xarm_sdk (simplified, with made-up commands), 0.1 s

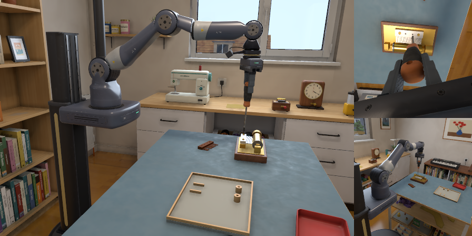R 704 25 262, 0 1 -100, -44 90 0, 31. Base. Camera 779 -1085 422, -31 92 -26, 95 32 2
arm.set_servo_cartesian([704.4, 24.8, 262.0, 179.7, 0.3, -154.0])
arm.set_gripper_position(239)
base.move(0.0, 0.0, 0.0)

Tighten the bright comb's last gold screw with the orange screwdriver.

arm.set_servo_cartesian([704.6, 24.2, 262.0, 179.6, 0.4, -154.1])
arm.set_gripper_position(165)
base.move(0.0, 0.1, 0.0)
